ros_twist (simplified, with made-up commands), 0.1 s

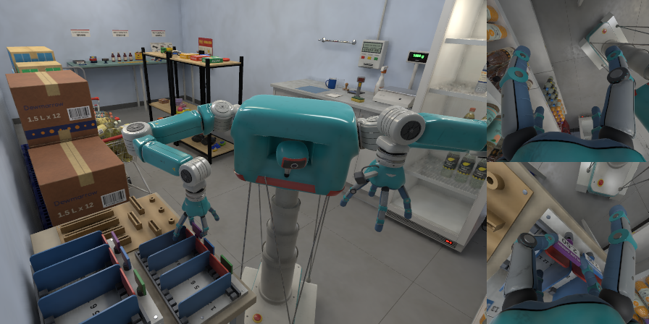R 380 -236 891, -5 -4 -100, 55 83 -6, 45, tips 0 -28 122, 77 0 121, 0 31 123, -75 0 122. L 389 251 1091, 0 0 -100, 0 -100 0, 126, tips 0 73 123, 73 0 123, 0 -73 123, -73 0 123. Base. Camera 1020 93 1485, -86 -24 -45, -29 96 3

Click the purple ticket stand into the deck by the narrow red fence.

right_twist: {linear: {x: 0.000, y: 0.002, z: -0.027}, angular: {x: 0.00, y: 0.00, z: 0.00}}
right_gripper: {position: 0.030}
right_thumb: {thumb_x: 0.000, thumb_y: 0.000, thumb_z: 0.000}
right_index: {index_x: 0.000, index_y: 0.000, index_z: 0.000}
right_middle: {middle_x: 0.000, middle_y: 0.000, middle_z: 0.000}
right_ring: {ring_x: 0.000, ring_y: 0.000, ring_z: 0.000}
left_twist: {linear: {x: 0.000, y: 0.000, z: 0.000}, angular: {x: 0.00, y: 0.00, z: 0.00}}
left_gripper: {position: 0.126}
left_thumb: {thumb_x: 0.000, thumb_y: 0.000, thumb_z: 0.000}
left_index: {index_x: 0.000, index_y: 0.000, index_z: 0.000}
left_middle: {middle_x: 0.000, middle_y: 0.000, middle_z: 0.000}
left_ring: {ring_x: 0.000, ring_y: 0.000, ring_z: 0.000}
cmd_vel: {linear: {x: 0.000, y: 0.000}, angular: {z: 0.00}}
